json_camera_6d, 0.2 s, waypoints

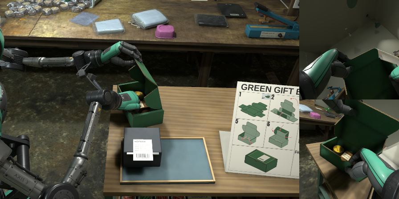R -82 37 1163, -3 51 86, 85 -44 29, 0, tips 17 39 123, 17 50 124, 7 45 63, -10 43 56, -22 42 50. L -43 -140 1137, 91 37 18, -40 71 59, 0, tips 17 -43 123, 21 -56 126, 4 -52 125, -13 -49 122, -27 -50 109. Base. Camera 1639, 6 -77 -64
{"right": {"position": [-0.082, 0.037, 1.163], "rotation": [-0.530, -0.735, 0.423, 0.848, -0.443, 0.291], "gripper": 0.000, "thumb": [0.017, 0.039, 0.123], "index": [0.017, 0.050, 0.124], "middle": [0.007, 0.045, 0.063], "ring": [-0.010, 0.043, 0.056], "little": [-0.022, 0.042, 0.050]}, "left": {"position": [-0.043, -0.140, 1.137], "rotation": [-0.090, 0.605, -0.791, -0.398, 0.706, 0.586], "gripper": 0.000, "thumb": [0.017, -0.043, 0.123], "index": [0.021, -0.056, 0.126], "middle": [0.004, -0.052, 0.125], "ring": [-0.013, -0.049, 0.122], "little": [-0.027, -0.050, 0.109]}, "base": [0.000, 0.000, 0.000]}

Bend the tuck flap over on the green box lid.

{"right": {"position": [-0.083, 0.045, 1.170], "rotation": [-0.530, -0.733, 0.426, 0.848, -0.438, 0.300], "gripper": 0.000, "thumb": [0.019, 0.068, 0.108], "index": [0.023, 0.023, 0.107], "middle": [0.007, 0.046, 0.064], "ring": [-0.010, 0.043, 0.055], "little": [-0.022, 0.042, 0.050]}, "left": {"position": [-0.040, -0.132, 1.143], "rotation": [-0.094, 0.655, -0.749, -0.280, 0.705, 0.651], "gripper": 0.000, "thumb": [0.019, -0.071, 0.108], "index": [0.019, -0.033, 0.115], "middle": [0.004, -0.042, 0.120], "ring": [-0.012, -0.046, 0.120], "little": [-0.027, -0.051, 0.109]}, "base": [0.000, -0.001, 0.001]}
